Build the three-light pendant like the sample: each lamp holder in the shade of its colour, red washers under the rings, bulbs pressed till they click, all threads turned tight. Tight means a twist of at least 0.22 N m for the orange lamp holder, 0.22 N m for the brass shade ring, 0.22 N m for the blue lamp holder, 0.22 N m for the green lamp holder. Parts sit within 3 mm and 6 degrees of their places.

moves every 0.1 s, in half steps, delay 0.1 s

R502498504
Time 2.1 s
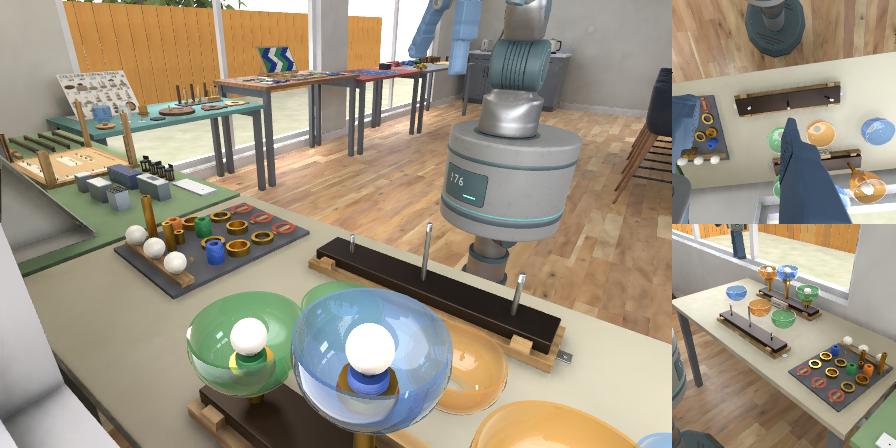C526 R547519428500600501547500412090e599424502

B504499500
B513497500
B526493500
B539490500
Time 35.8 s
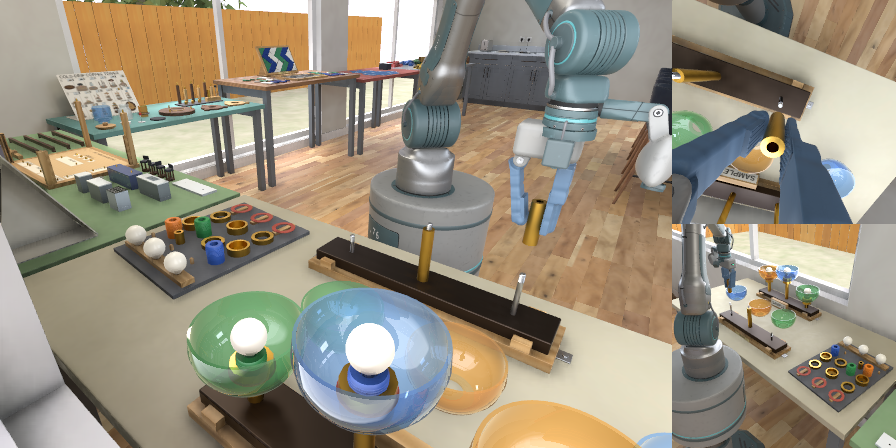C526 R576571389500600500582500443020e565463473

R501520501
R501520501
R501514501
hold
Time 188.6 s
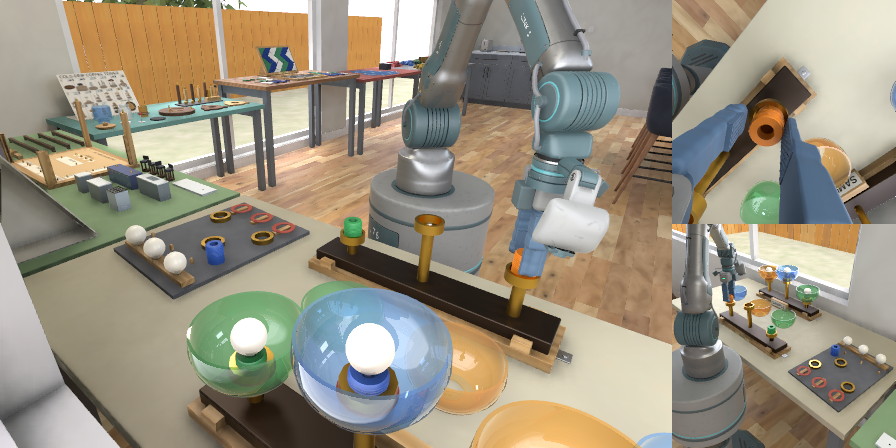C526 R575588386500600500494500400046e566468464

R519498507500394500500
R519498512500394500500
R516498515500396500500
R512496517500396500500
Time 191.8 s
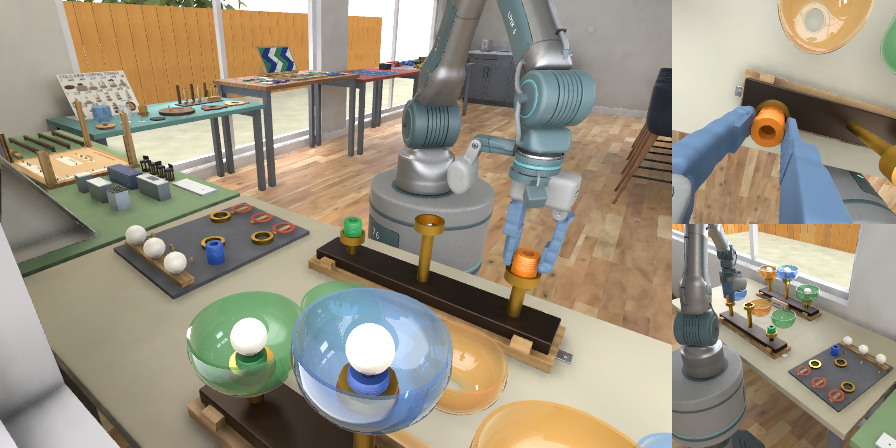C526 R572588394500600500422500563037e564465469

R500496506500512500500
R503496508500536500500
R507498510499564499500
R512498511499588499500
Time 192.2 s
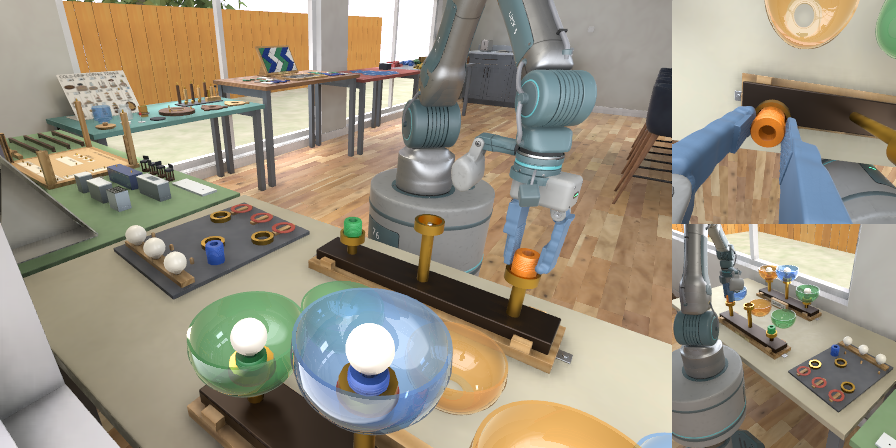C526 R572588395500600500435500576036e565464469

R516498510499602499500
R516498507499606499500
R516498504499606499500
R517496500499606499500
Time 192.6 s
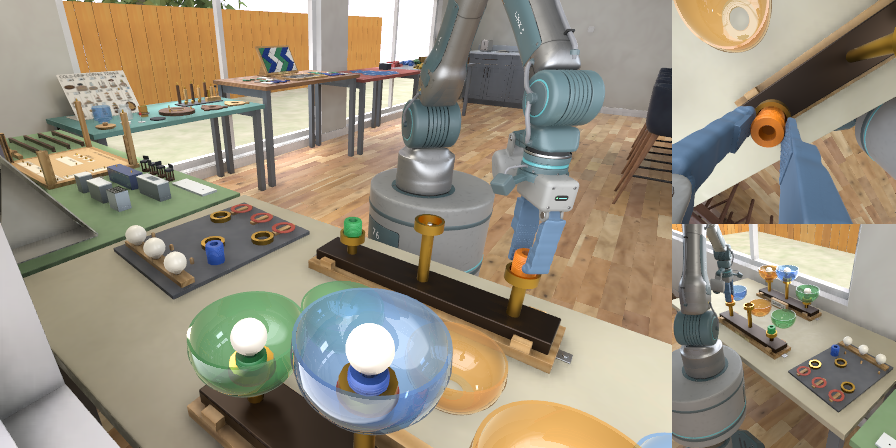C526 R576588396499600500506500600036e566464470

R516496498499606499500
R514496494497604497500
R511496491497604497500
R510496490499606499500
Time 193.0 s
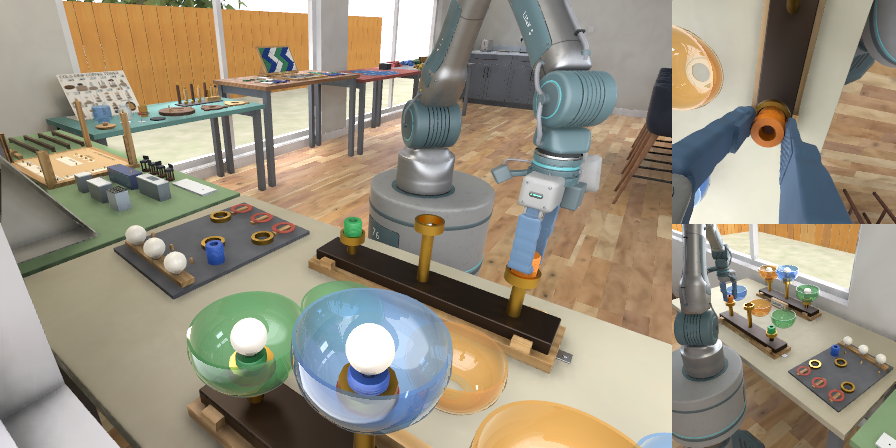C526 R579588394500600501575500566036e567465469

R505498489497606500500
R504496487497606500500
R500496486497606500500
R495496487497606500500
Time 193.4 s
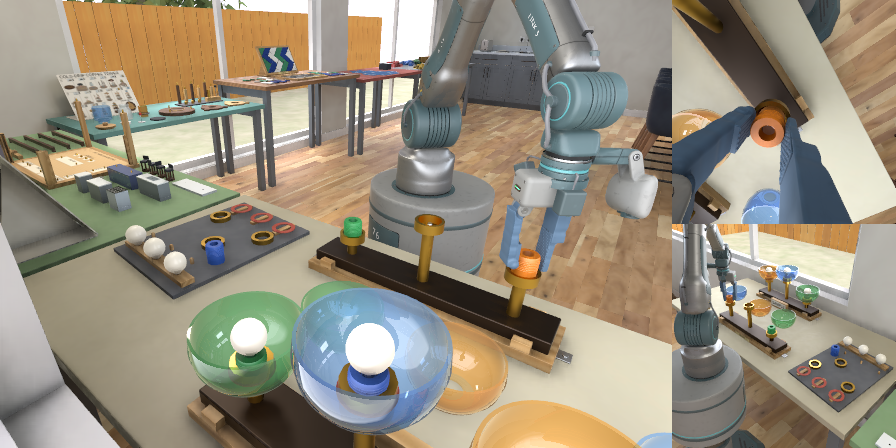C526 R580588391500600501600500492036e568466466

R494496489497606500500
R490496490497606500500
R487496493497606500500
R486496495497606500500
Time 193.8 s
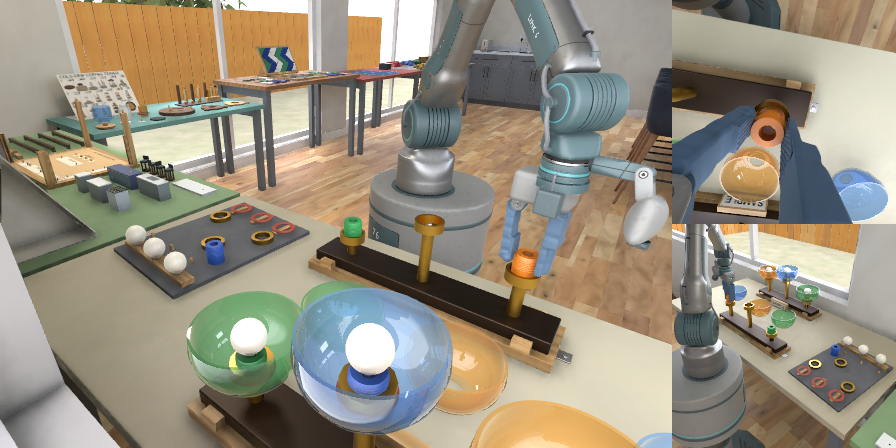C526 R578588388500600501563501423036e567467464

R484496499499604501500
R483496500499604501500
R482496505499606501500
R483496509499606501500
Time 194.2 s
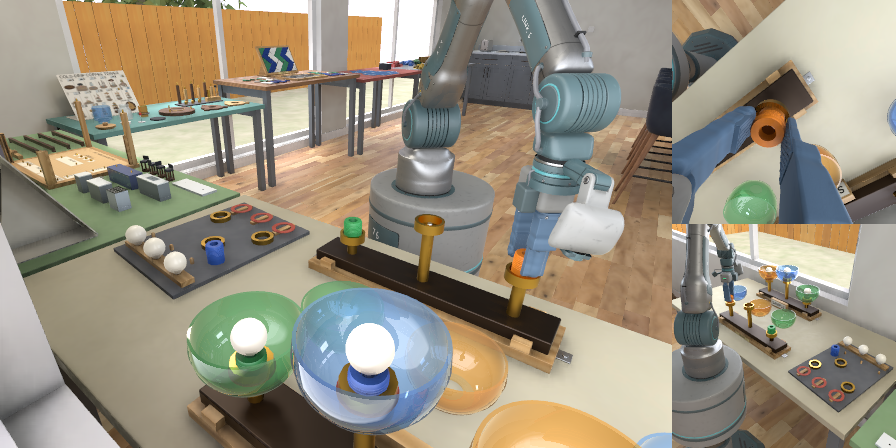C526 R575588387500600501489501401036e566468463

R485496510499606501500
R486496514499604501500
R489496514499594501500
R493496513499576501500
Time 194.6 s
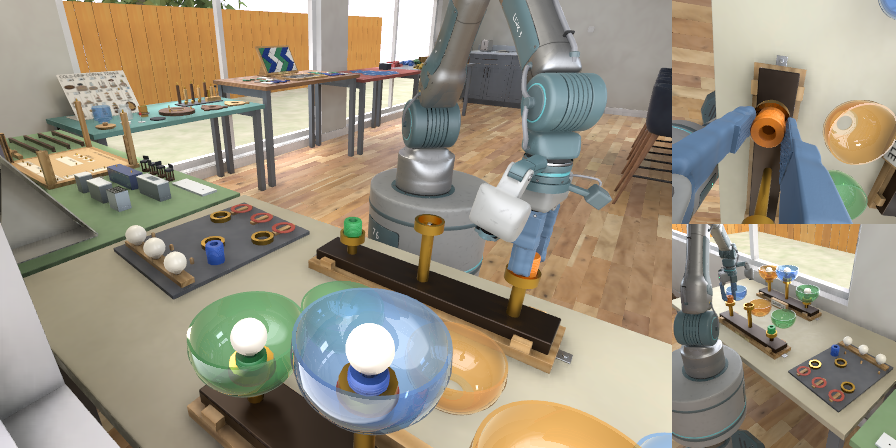C526 R572588388500600500422500438036e565467465

R496496510499548501500
R499496507499520501500
hold
hold
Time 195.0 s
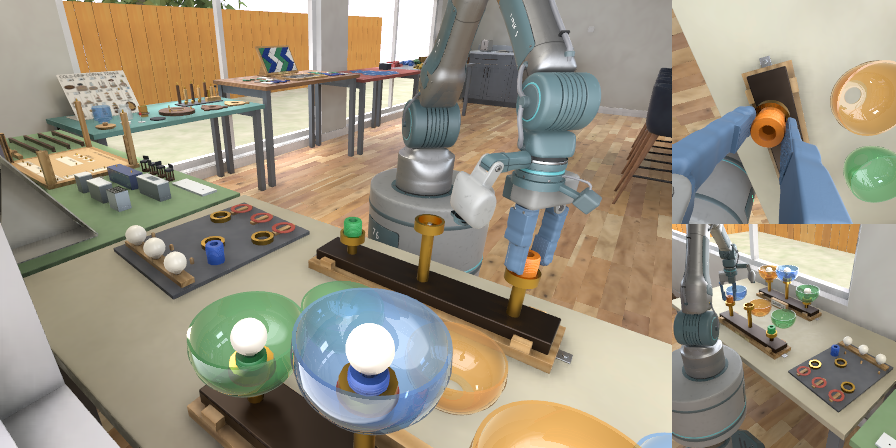C526 R571588389500600500407500464036e564466466

R500496503499500501510
hold
hold
hold
R500496503500498500500
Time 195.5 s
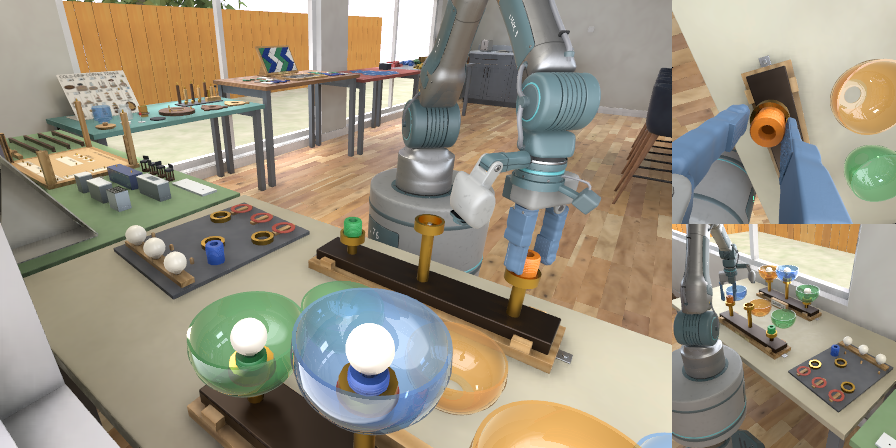C526 R571588390500600500406500465046e564466466

hold
R497498500500496500500
R500498497500474500500
R504498493499448501500
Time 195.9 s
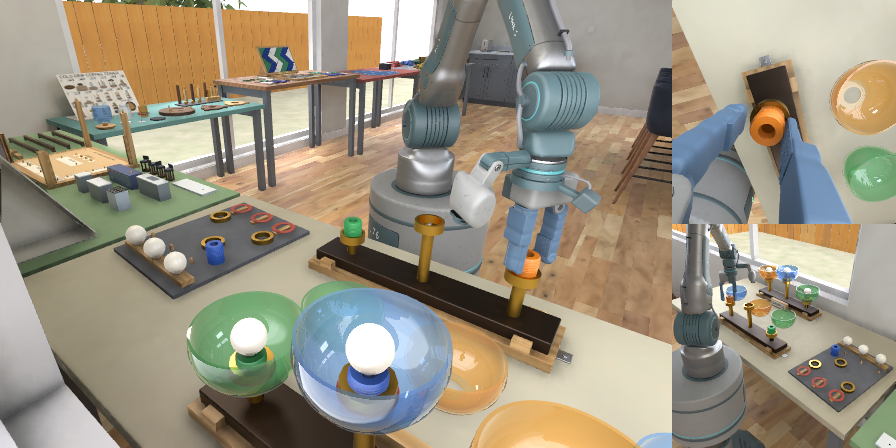C526 R571588389500600500407500463046e564466466

R510498490499420501500
R513496490500398500500
R517496491500390500500
R520498494500388500500
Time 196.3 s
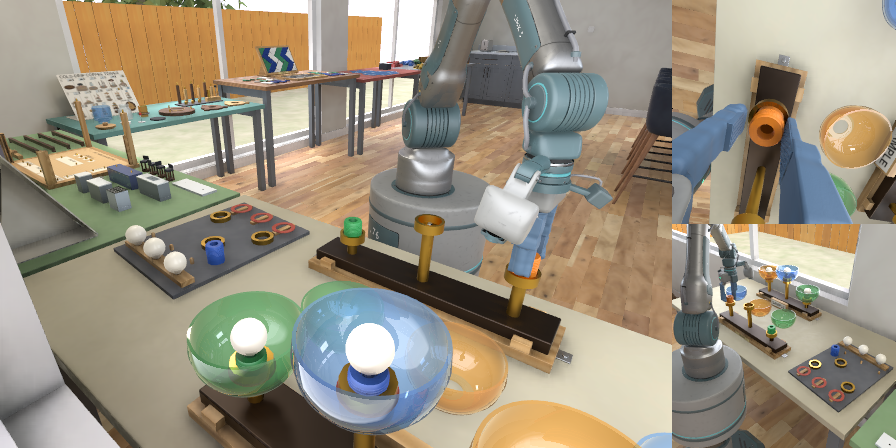C526 R572588387500600500442500419046e565467464

R521498501499388501500
R521498504499388501500
R520496508500388500500
R519498512500388500500
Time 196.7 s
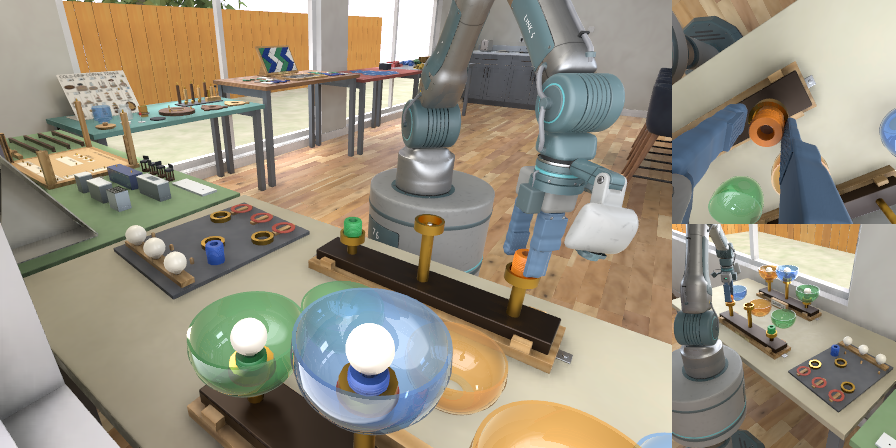C526 R576588386499600500522500403046e567468463

R516498515500388500500
R513498518500388500500
R509496520500388500500
R506496523500390500500
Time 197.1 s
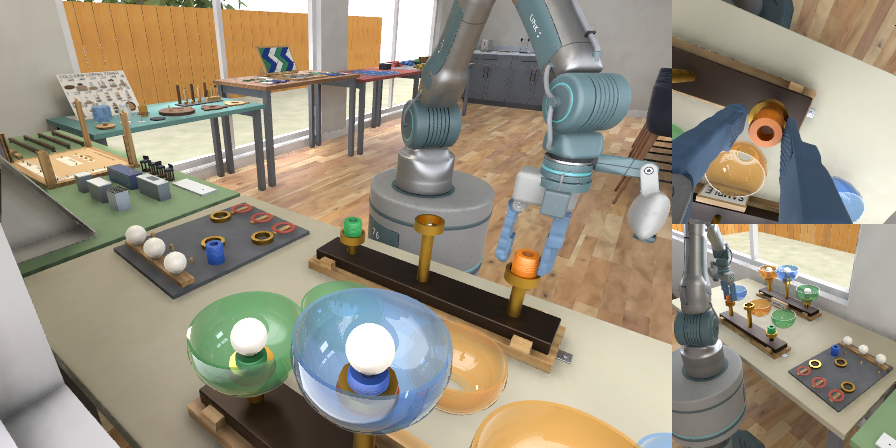C526 R580588389500600500588500453046e568467465

R503498523501390501500
R498498523501388501500
R493498521500388500500
R488496519500388500500
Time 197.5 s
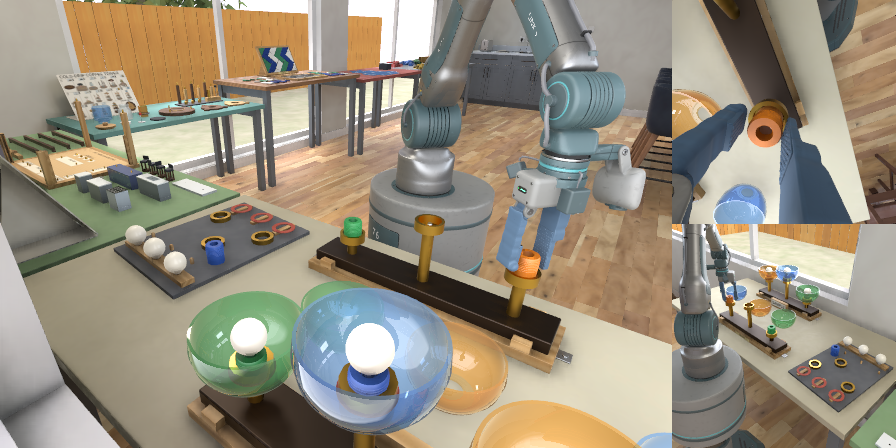C526 R580588393500600500594500534046e568465468

R485498516501388501500
R483498512500388503500
R483498509499388501500
R483496506500392500500
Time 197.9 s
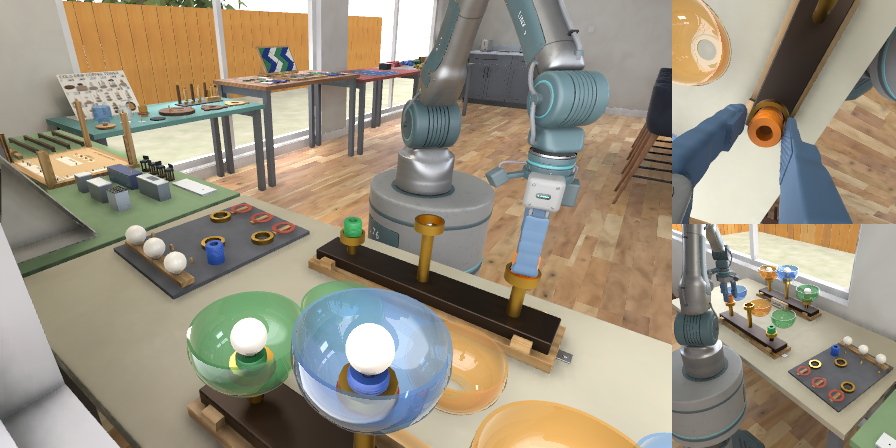C526 R577588396500600500536500593046e566464470

R484496502501410501500
R489498497500432503500
R494498497499464501500
R500498500500488500500
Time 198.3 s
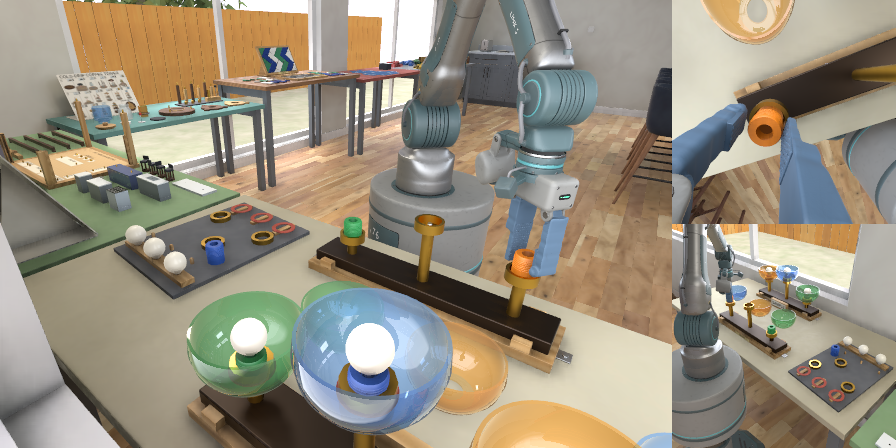C526 R574588396500600500469500595046e565464470

hold
hold
R500496503500502500481
hold
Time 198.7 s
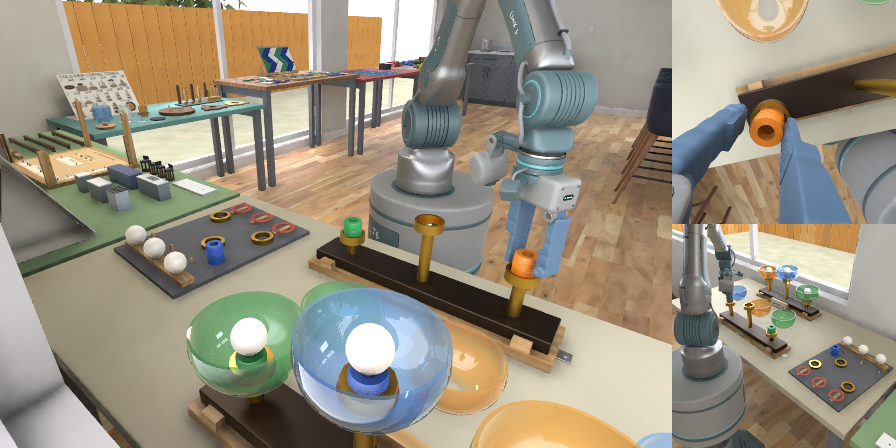C526 R574588396500600500464500593046e565464470

R500498503
hold
R500498506499504501500
R504498507499526501500
